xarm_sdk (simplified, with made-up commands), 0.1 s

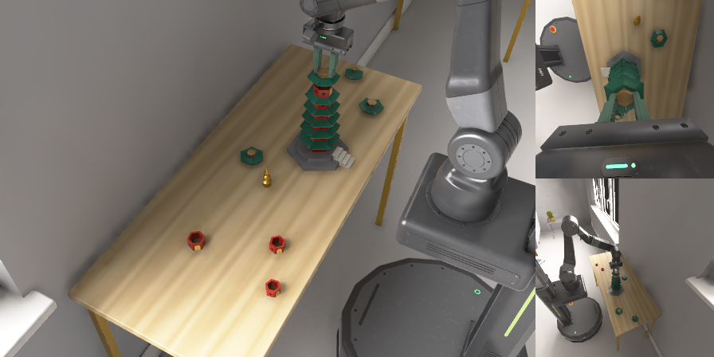R 470 -117 984, 0 1 -100, 100 -3 0, 28. Base. Camera 59 966 1852, 31 -60 -74, -89 -47 0
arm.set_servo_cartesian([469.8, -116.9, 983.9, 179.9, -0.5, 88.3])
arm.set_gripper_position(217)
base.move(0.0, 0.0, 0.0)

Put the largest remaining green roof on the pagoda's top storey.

arm.set_servo_cartesian([469.7, -118.7, 977.1, 179.7, 0.0, 88.6])
arm.set_gripper_position(157)
